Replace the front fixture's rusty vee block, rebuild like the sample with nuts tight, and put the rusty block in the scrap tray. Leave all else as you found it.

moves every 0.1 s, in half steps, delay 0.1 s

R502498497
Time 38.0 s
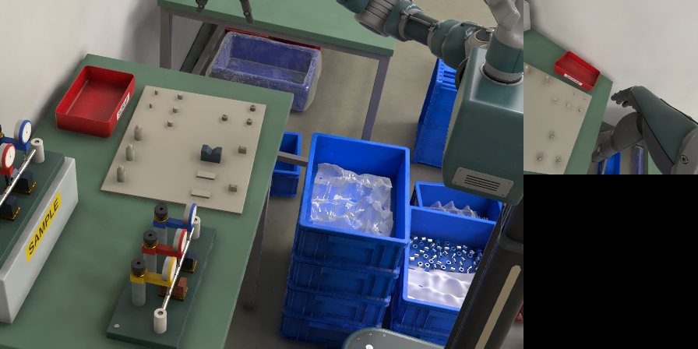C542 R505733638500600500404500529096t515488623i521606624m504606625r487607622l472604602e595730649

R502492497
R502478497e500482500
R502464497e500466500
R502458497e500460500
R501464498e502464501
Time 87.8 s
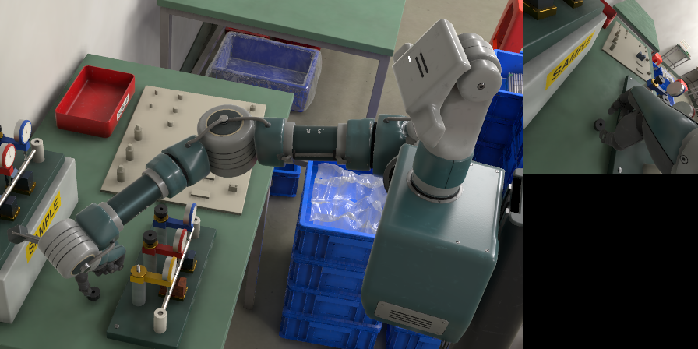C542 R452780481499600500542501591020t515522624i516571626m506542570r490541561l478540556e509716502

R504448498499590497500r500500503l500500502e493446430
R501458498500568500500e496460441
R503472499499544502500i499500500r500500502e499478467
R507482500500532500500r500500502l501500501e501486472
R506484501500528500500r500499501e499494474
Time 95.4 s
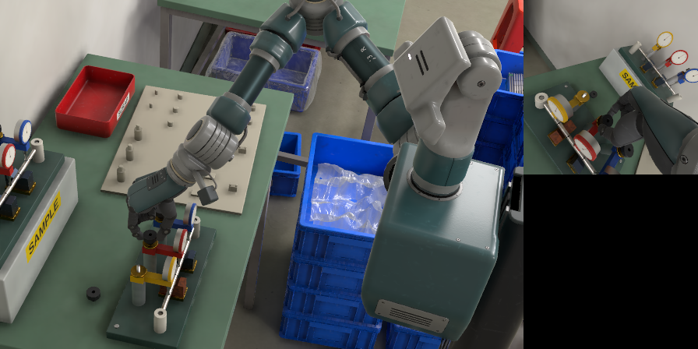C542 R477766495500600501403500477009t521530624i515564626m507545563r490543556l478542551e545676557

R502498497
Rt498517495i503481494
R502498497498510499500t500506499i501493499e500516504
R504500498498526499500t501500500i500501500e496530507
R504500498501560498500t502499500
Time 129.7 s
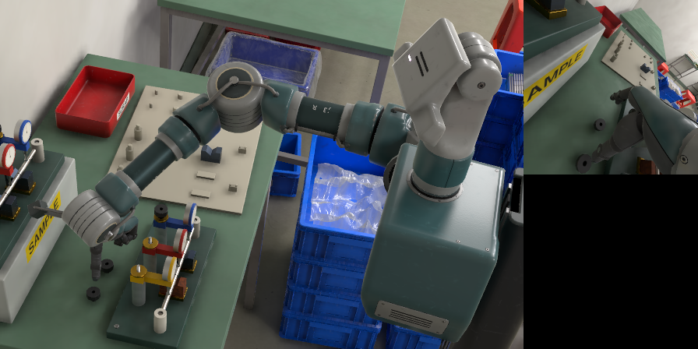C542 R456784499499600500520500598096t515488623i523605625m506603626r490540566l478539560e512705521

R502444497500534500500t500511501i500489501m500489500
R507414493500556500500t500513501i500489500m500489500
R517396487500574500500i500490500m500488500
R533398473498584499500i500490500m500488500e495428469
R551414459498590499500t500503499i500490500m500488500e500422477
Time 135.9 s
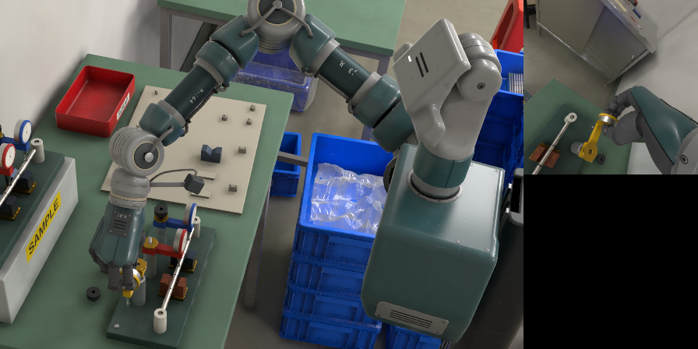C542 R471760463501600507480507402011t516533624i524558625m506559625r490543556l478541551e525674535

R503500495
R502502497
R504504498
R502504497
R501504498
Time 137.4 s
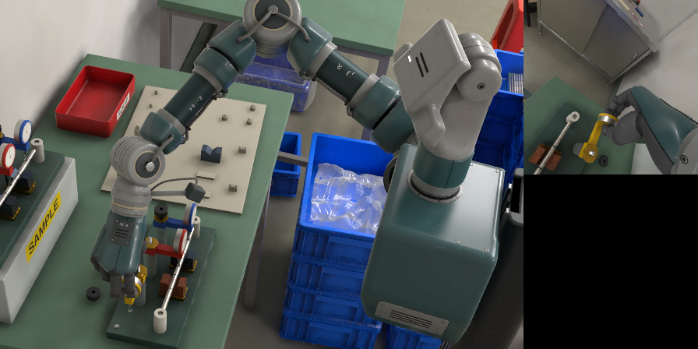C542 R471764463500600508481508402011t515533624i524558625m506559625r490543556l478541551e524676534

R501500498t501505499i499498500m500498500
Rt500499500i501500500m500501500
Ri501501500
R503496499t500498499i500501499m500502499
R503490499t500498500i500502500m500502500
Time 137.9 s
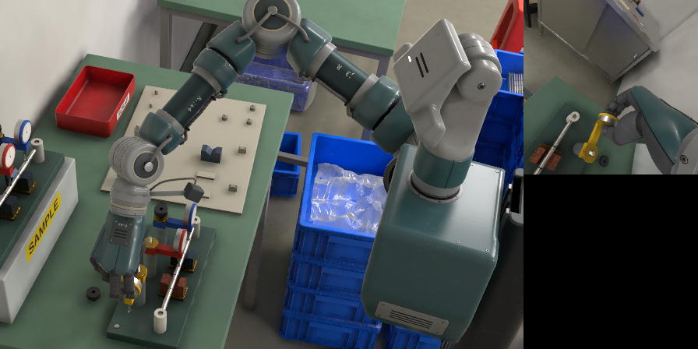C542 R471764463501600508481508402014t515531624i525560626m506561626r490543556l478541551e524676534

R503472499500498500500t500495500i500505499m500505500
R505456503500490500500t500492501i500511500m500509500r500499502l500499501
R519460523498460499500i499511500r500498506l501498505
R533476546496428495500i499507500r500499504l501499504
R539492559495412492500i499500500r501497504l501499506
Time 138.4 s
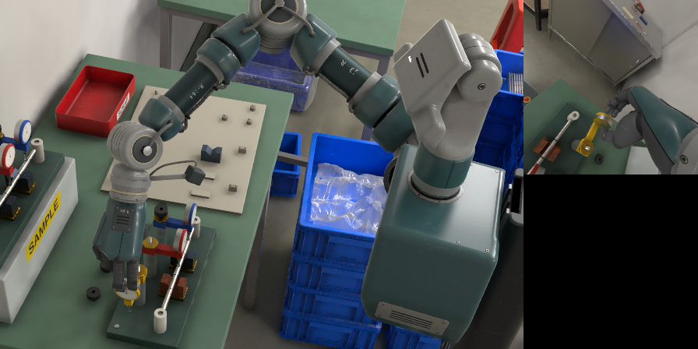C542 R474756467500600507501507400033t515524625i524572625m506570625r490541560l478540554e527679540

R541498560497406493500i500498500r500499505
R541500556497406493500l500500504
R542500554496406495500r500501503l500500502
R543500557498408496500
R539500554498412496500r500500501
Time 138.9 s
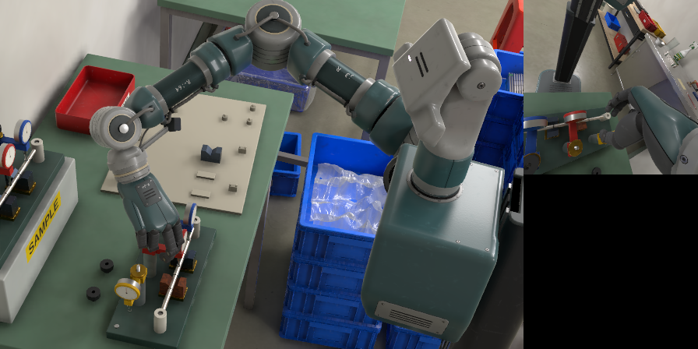C542 R485756483500600502577502436033t515523625i524571625m506571625r490540565l478539559e525687542

R532502543499428497500e495498492
R523502528499446497500
R513502513501470498500
hold
R501500498
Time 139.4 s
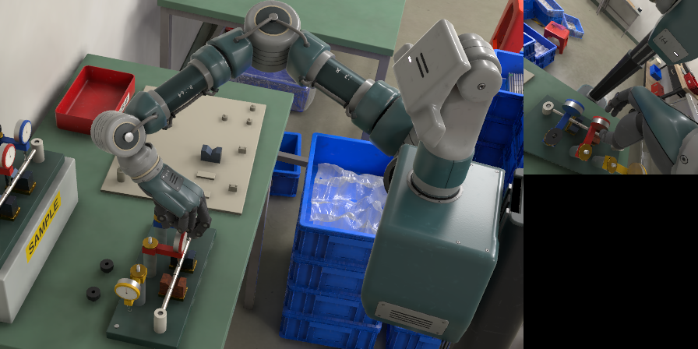C542 R491756492501600501598499481033t515523625i524571625m506571625r490540566l479539560e525686541

hold
R502502497t500504500i500498500m500497500
R502514497t500506500i500495500m500495500
R502530497499500502500t500506500m500495500
R502536497499498502500t500506500i500495500m500495500
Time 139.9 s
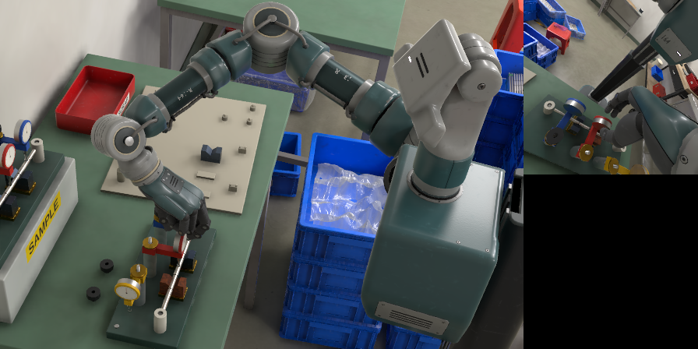C542 R491759492501600501598500481024t515528625i524567625m506566625r490540566l478539560e525688541

R501532498t500505500i500495500m500495500
R502518497502500501500t500505500i500495500m500495500
R502506497t500505500i500495500m500495500
Rt499505500i500495500m500500499
Rt500502499i500499499m500499499
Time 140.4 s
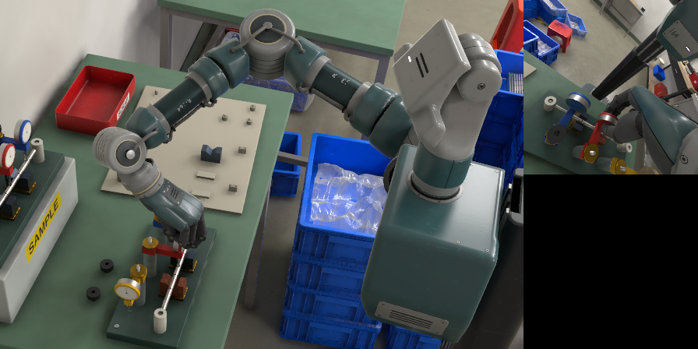C542 R491764492500600501598500481012t515534625i524561626m506562625r490540566l479539560e524690541

Rt500507498i499498499m500496499r500500499l500500499
Rt501511496i499495498m500493498r500500497l501500497
Rt501514495i499493498m500493497
Rr500500497l501501497
Rt501513496m499493497r500500497
Rl500500498
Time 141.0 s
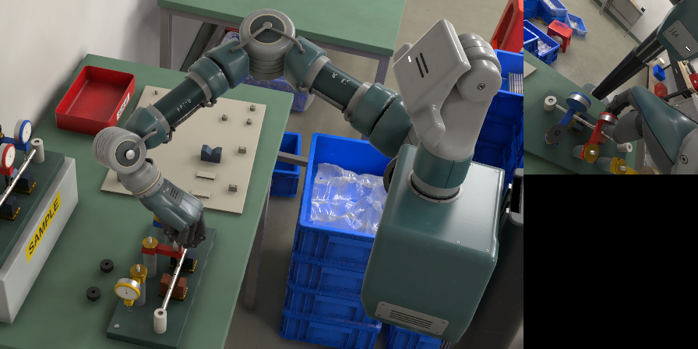C542 R491764492500600501598500481010t515535624i524560625m507560625r490540562l479540556e524690541

R502490497500500504500r500500497l500500498
R502482497502502508500
R502478497r500501497l500501498
R502480497501500503500
R501486498
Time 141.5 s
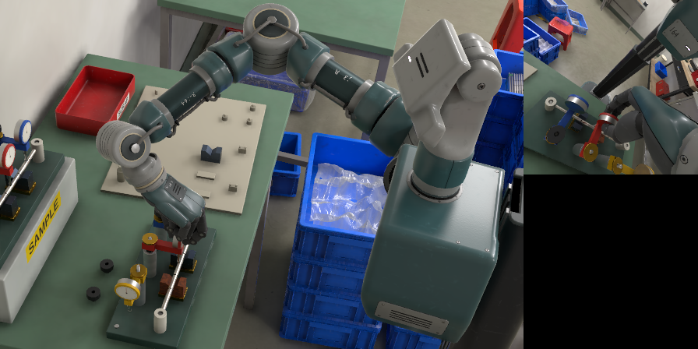C542 R491760492496600502598504481010t515535625i524560625m506560625r490541558l478541553e525688542

Rm500494498r500501499l500501498
hold
hold
Rr499501499
R502498497498500499500
R504498498496500500500
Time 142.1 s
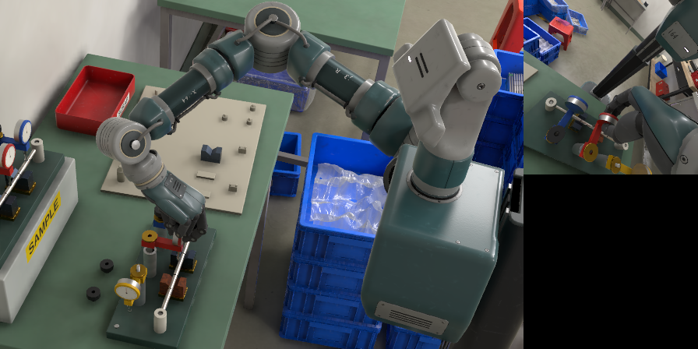C542 R491760492496600502598504481010t515535625i524560625m507560625r490542556l478542551e526688542

R503496499
R501490498
R502480497
R502472497
R502474501501490498500
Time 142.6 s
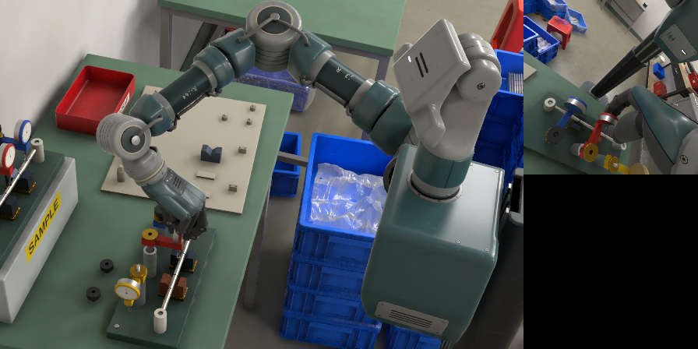C542 R491757492496600500598503481010t515535625i524560625m507560625r490542556l478542551e527686543

R500482504501470498500
R497490510500448500500
R495494516500430500500e485486475
R491496518500422500500e486466466
R486494519500418500500e491464469
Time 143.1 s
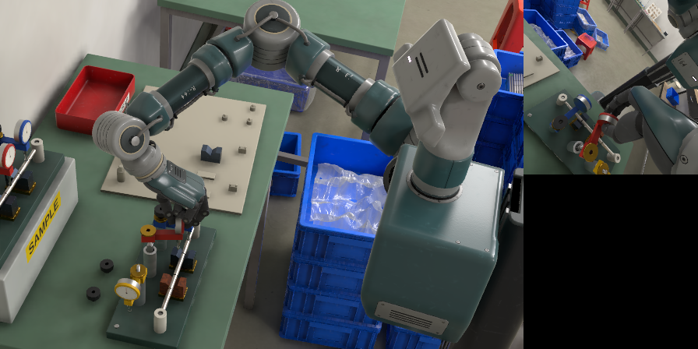C542 R490754495498600498597503524010t515535625i524560625m507560625r490542556l478542551e524682537

R481494519502418501500e494460468
R475496518502418501500e497466475
R472496516500418500500e499478486
R469496512500418500500
R467496508500418500500
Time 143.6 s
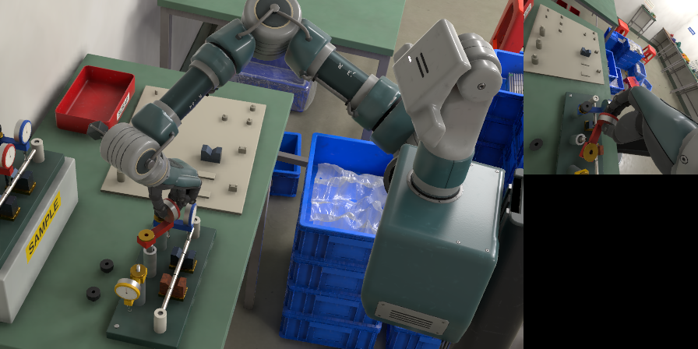C542 R483753500500600497553503585010t515535625i524560625m507560625r490542556l478542551e524674533

R464498506500418500500
R463498503502416501500
R463498499502416501500
R465500495500418500500t502514495r500501500
R468500495500418500500
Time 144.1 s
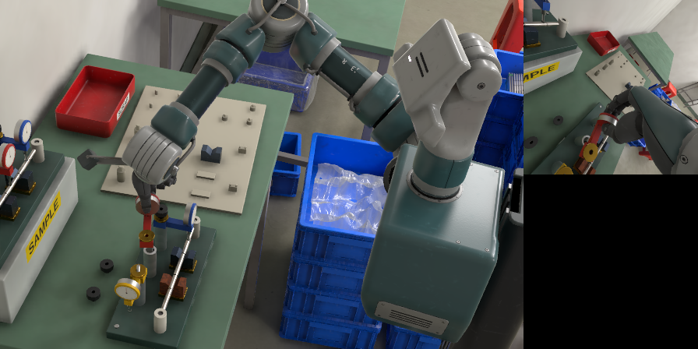C542 R473753502503600498478502598010t515535625i524560625m507560625r490542556l478542551e527672537

R470500491499418502500
R473500486499418502500
R478502482500418500500
R484502481500418500500
R488502481497428501500
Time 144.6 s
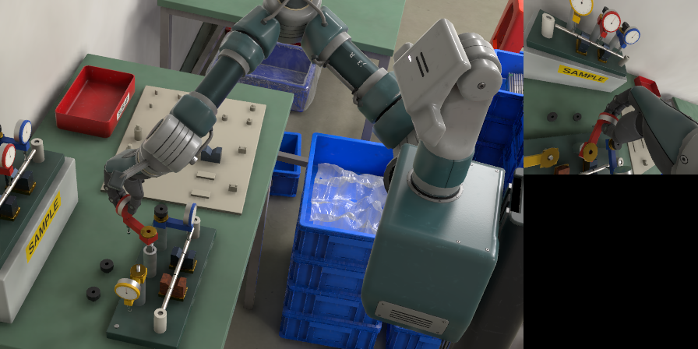C542 R465754499504600501416503554010t516535624i524560625m507560625r490543556l478542551e534674547

R493500484497442501500
R496500488500462500500
R500498493500484500500
R500498496
hold
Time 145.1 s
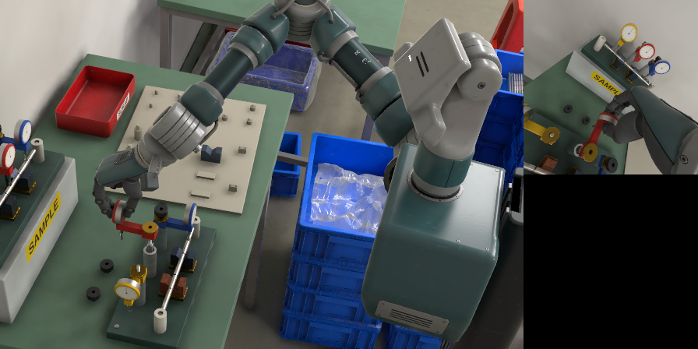C542 R463754497504600502402503519010t516535624i524560625m507560625r490543556l478542551e538676551

hold
R504502498498500503500
R505506496
R504512498499500502500
R502516497
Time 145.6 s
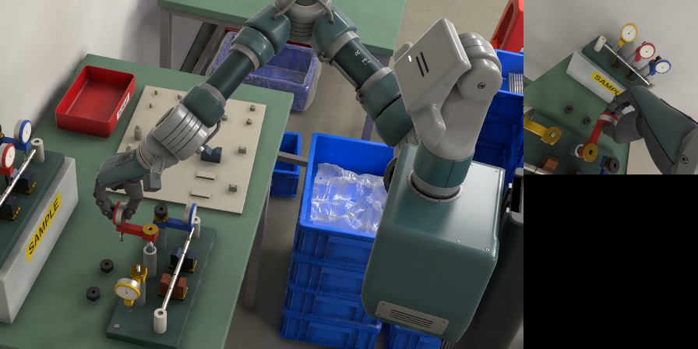C542 R464756497502600501402502519010t516535624i524560625m507560625r490543556l478542551e538677552

R500518496
R500516496
R501512498
R501506498
R502502497
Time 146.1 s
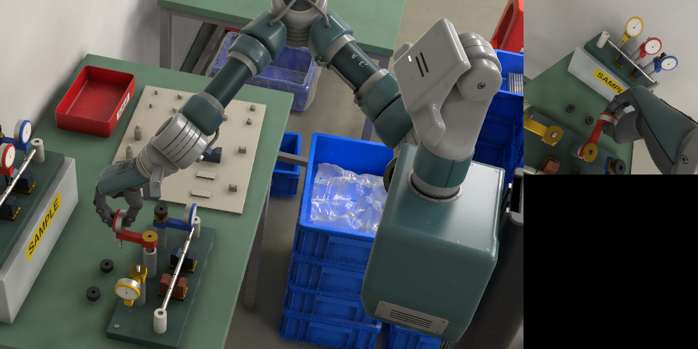C542 R463760497502600501402502519010t516535624i524560625m507560625r490543556l478542551e537680552

R502500497
hold
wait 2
R501496498500498500500
hold
R499500497
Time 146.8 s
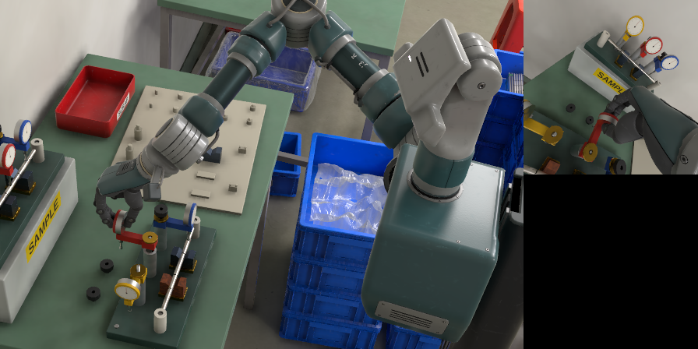C542 R463760497502600501402502518010t516535624i524560625m507560625r490543556l478542551e537680552

R500504496
R502506497
R504508498
R504508498
R502510497
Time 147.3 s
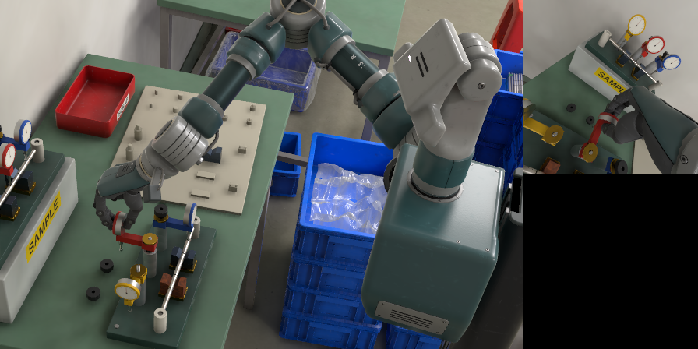C542 R464762497502600501402502518010t516535624i524560625m507560625r490543556l478542551e536681552

R502510497
R502508497
hold
hold
R501498498t501511497
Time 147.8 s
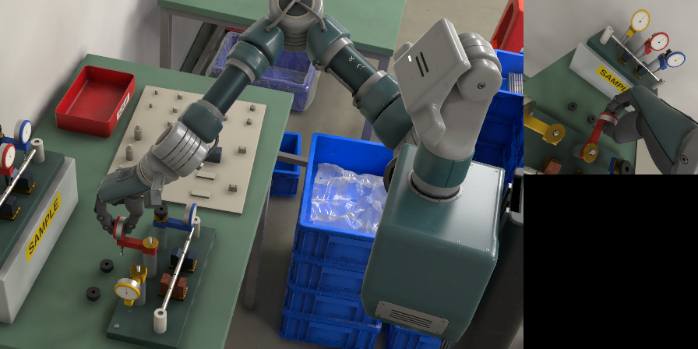C542 R464764497502600501402502518010t516535624i524560625m507560625r490543556l478542551e536682552

R501500498499500497500t500505499i499498499m500498499
Rt500499500i500501500m500501500
R502498497500500500500i500501500
R502496497t500498500i500501500m500502500
R502490497t500498500i500502500m500502500
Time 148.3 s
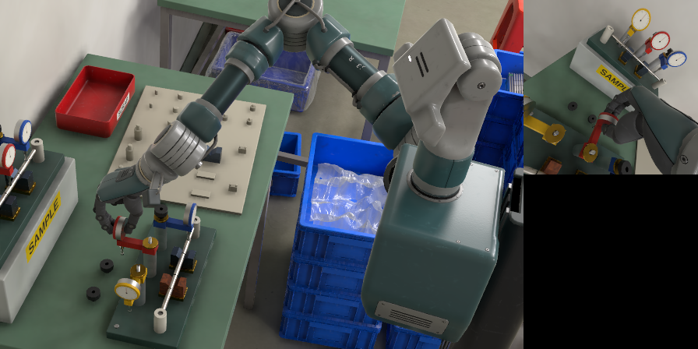C542 R464764497503600500402502518014t516533625i524562625m507562626r490543556l478542551e536682552

R502474497i500502500m500502500
R507458497501508503500e508472495
R525460494501538505500
R544474489501570505500
R549488488500584507500t500499500i500499500r500499502l500499502
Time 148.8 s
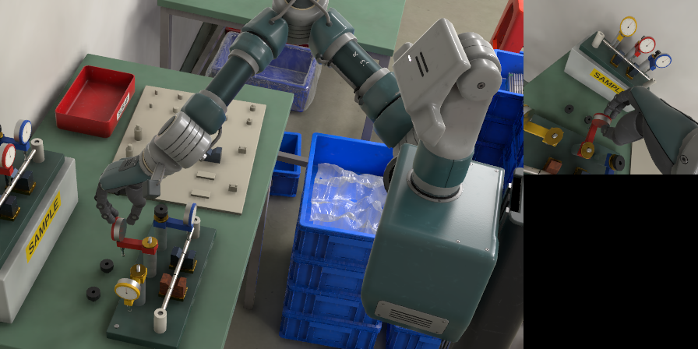C542 R467756496500600500407500537018t516531625i524564625m507564626r490543556l478542551e535676549

R549496488500588507500r500498504l500499503e459492449
R551500489499590509500r500497504l501497504e457498448
R551502489498590508500r500499505l501499505e461506453
R548506490496590507500r500500504
R546510490495590509500r500500504l500500503e471508459
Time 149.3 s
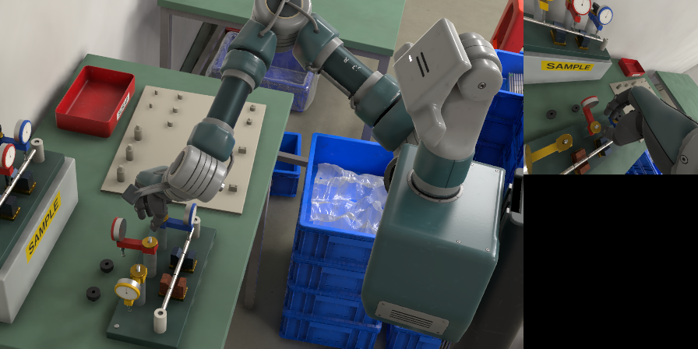C542 R480756494492600501464496593018t515531625i524563625m507564626r490540562l479539556e525676537

R540514492494590510500r500500502e476500462
R536516491492590509500r500500502l500500502e481512477
R530522493490590508500e487526494
R526528495488588509500
R522530495487588511500
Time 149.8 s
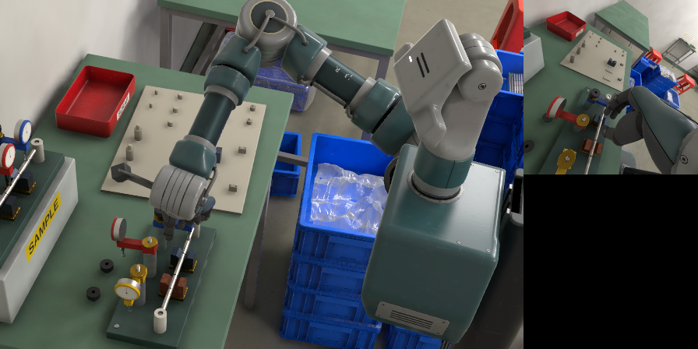C542 R489760492485599504545504589018t515531625i524563625m507564626r490541566l478539559e521681532

R519532495487588511500
R515536495484586511500
R512540496484586511500
R508542498484584511500
R507542497481578512500
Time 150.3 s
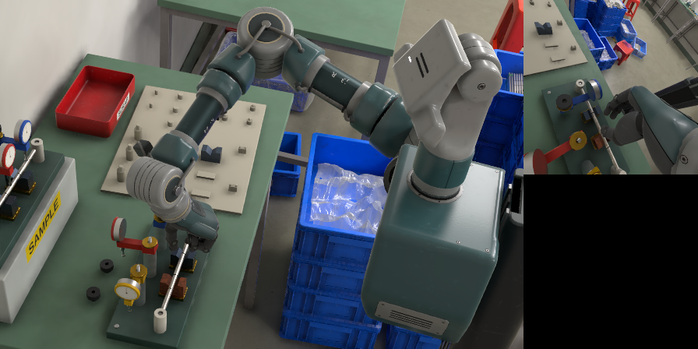C542 R493770492478597505594520526018t515531625i524563625m507564626r490541566l478539560e524691541

R504534498484564511500
R504524498489546507500
R502512497493524503500
hold
R501500498
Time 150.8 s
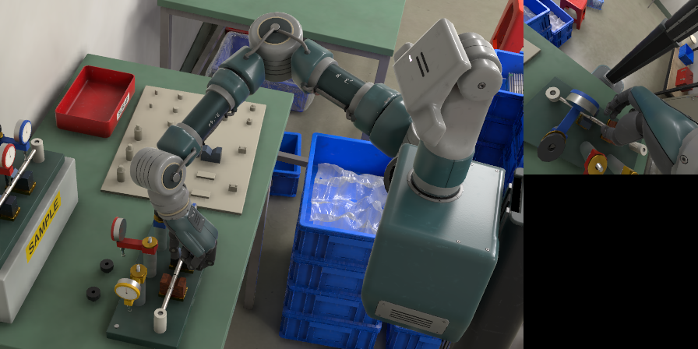C542 R493777492474596506595527481018t515531625i524563625m507564626r490541566l478539560e529696548

hold
R501502498
R498510499
R495522497
R492526498
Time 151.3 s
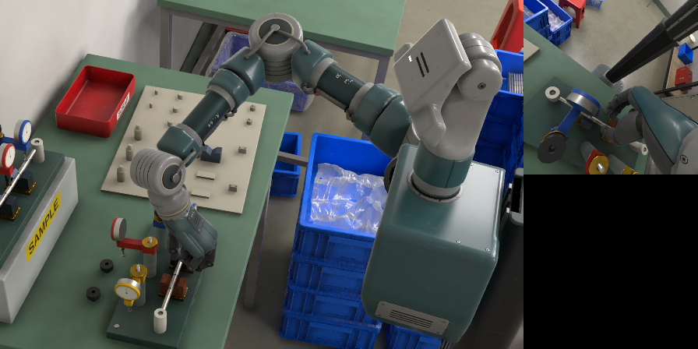C542 R493779492474596505595527482018t515531625i524563625m507564626r490541566l478539560e528698548

R494524499
R498514499501500503500
hold
hold
hold
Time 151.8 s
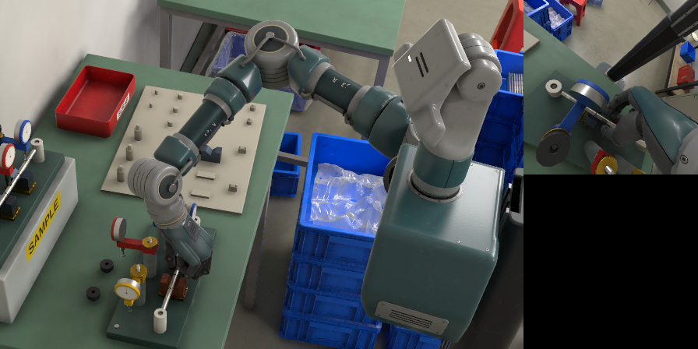C542 R492783492473596506594528482018t515531625i524563625m507564626r490541566l478539560e528700547

R499498497t500503500i500497500m500496500
Rt500506500i500495500m500494500
Ri500495500m500494500
Rt499505500i500494500m500494500
Rt499500500i500494500m500494500
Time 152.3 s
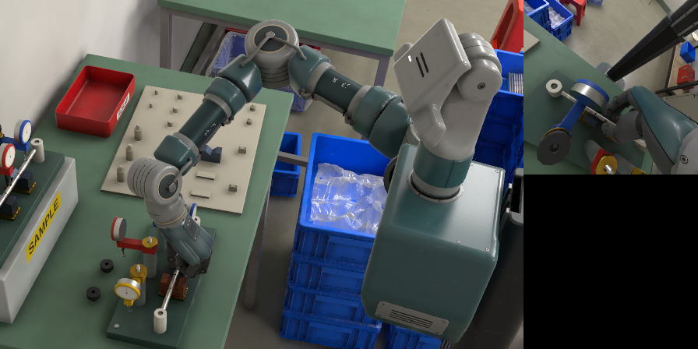C542 R491783492473596506594528482007t515535625i524558626m507558626r490541566l478539560e528699547

Rm500498500
Rt500507498i499498499m499497498
Rt501513496i498497498m499496497r500500497l501500498
Rt502516495i498496498m499495497
R502498497498500499500t502514496i499494498m500494497r500500497l501501497
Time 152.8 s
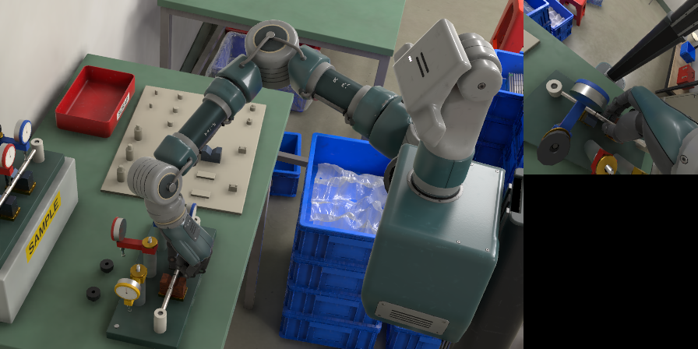C542 R491783492473596506594528482004t515537624i524556626m506556626r490541564l479539558e528699547

R503492499490500501500m500493497r500500497
R502488501481500505500l501500498
R503486499475500506500r500500497l500500498
R502488497476500504500
R500492496i498493497r500501497l500500498
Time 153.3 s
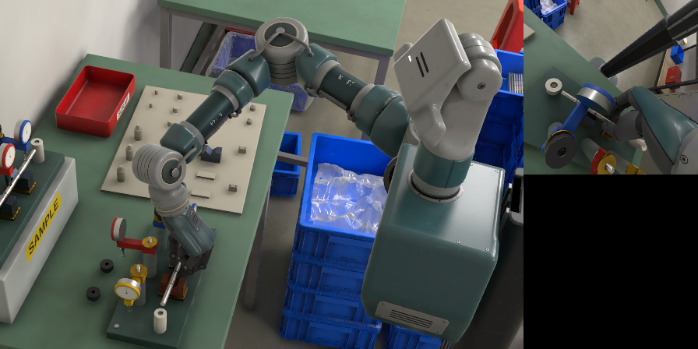C542 R491780491470595489594527477004t515537625i524556626m507556626r490541560l479540555e534701554

R500496496497500501500
Rr500501497l500501498
hold
R502498497497500501500
R499492490492500502500i499494498r500501499l500501499
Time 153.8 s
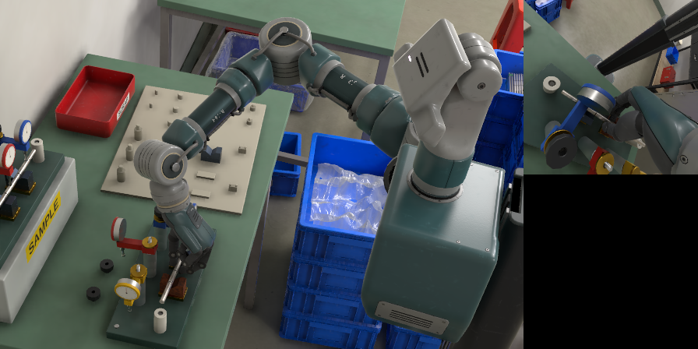C542 R491780491470594487593527476004t515537625i524556625m507556626r490542557l478541552e535702554

R496484479485500502500
R495482469486500503500
R494482464492500502500
R496478460496500500500
R494474459
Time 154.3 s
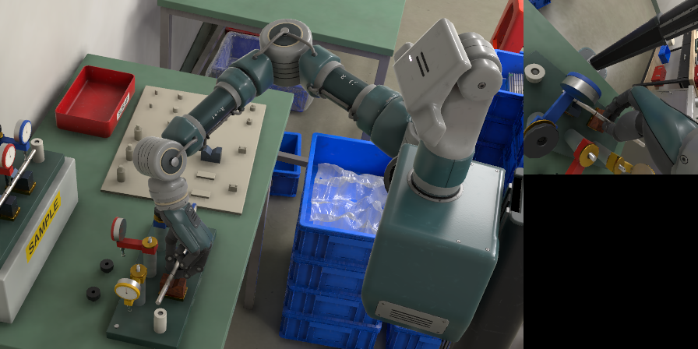C542 R490775483468592478593526474004t515537625i524556625m507556626r490542556l478542551e533702553

R494470459
R493466461
R497452475502500501500
R499436490504500500500
R505420508505500499500
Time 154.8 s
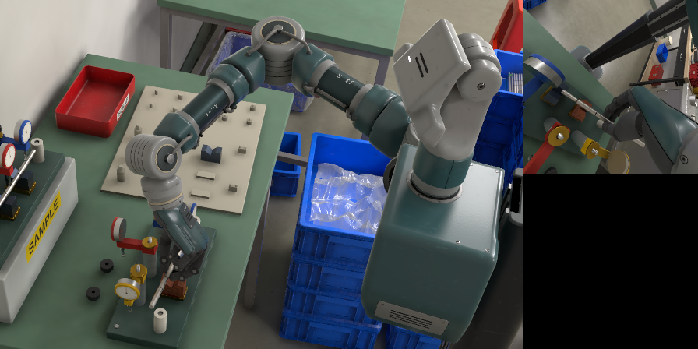C542 R488764476468593480593526474004t515537625i524556625m507556626r490542556l478542551e530697549

R510412522507498500500
R517434553507498500500
R527464579508498498500
R531486596508498498500
R531496599508498498500e562494547
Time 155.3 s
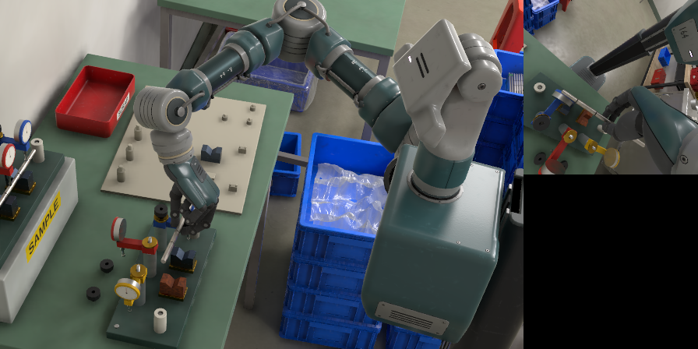C542 R493750493469594485594527478004t515537625i524556625m507556626r490542556l478542551e541689558

R532498597508500498500e563496543
R533498595510498499500e563498539
R531498596510498499500
R530500598508500498500
R531498599508500498500
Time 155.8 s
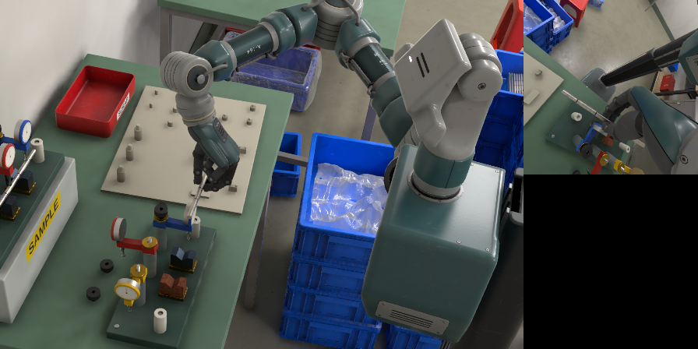C542 R501749520471595492594527480004t515537625i524556625m507556626r490542556l478542551e558690569

R532498597508498498500
R532498597508498498500
R532498597508498498500e555506517
R532498597508498498500e554504514
R531498596510500499500e549506511
